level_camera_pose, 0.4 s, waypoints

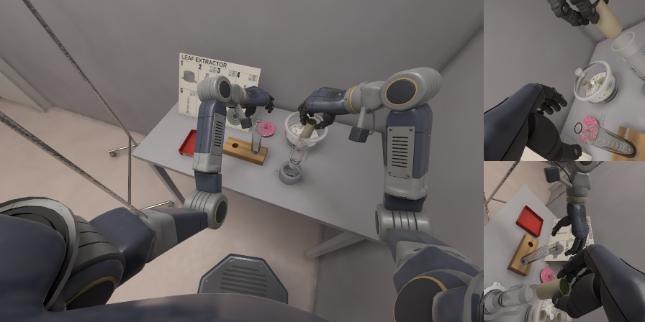R 203 381 396, 5 95 30, -84 -13 53, 24, tips 14 24 124, 21 62 127, 4 64 126, -12 55 122, -28 57 109. L 61 448 505, 12 94 32, -86 26 -45, 67, tips 15 -5 125, 21 -88 126, 4 -88 126, -12 -88 121, -27 -89 109. Base. Camera 705, 0 83 56, 100 0 0
R551595349505595530416487553024t500500500i500500500m500500500r500500500l500500500 L515612376512594532414526455067t500500500i500500500m500500500r500500500l500500500 B500500500

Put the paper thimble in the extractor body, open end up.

R551598349505595530416487553009t501508498i500493498m500499500 L515612376512594532414526455068r500500501l500498500
